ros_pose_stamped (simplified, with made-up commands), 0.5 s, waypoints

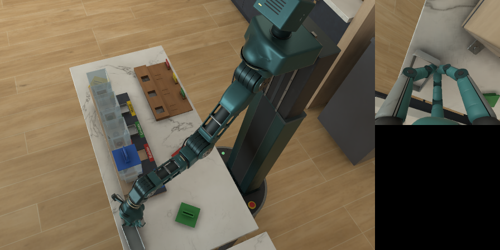R 616 181 29, 0 17 -99, -100 -3 -1, 0, tips 0 -10 152, 5 3 151, -6 3 150. Base. Camera 646 580 1347, -27 -48 -83, -91 40 6
pose: {position: {x: 0.6158, y: 0.1806, z: 0.0289}, orientation: {x: -0.715, y: 0.694, z: 0.060, w: 0.063}}
gripper: {position: 0.0000}
thumb: {thumb_x: 0.0000, thumb_y: -0.0104, thumb_z: 0.1518}
index: {index_x: 0.0051, index_y: 0.0030, index_z: 0.1512}
middle: {middle_x: -0.0057, middle_y: 0.0033, middle_z: 0.1502}
base: {forward: 0.0000, left: 0.0000, turn_left: 0.000}

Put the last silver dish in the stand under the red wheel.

pose: {position: {x: 0.6112, y: 0.1813, z: 0.2045}, orientation: {x: -0.702, y: 0.707, z: 0.058, w: 0.063}}
gripper: {position: 0.0271}
thumb: {thumb_x: 0.0000, thumb_y: 0.0146, thumb_z: 0.1356}
index: {index_x: -0.0227, index_y: -0.0132, index_z: 0.1261}
middle: {middle_x: 0.0220, middle_y: -0.0127, middle_z: 0.1263}
base: {forward: -0.0001, left: 0.0000, turn_left: 0.000}
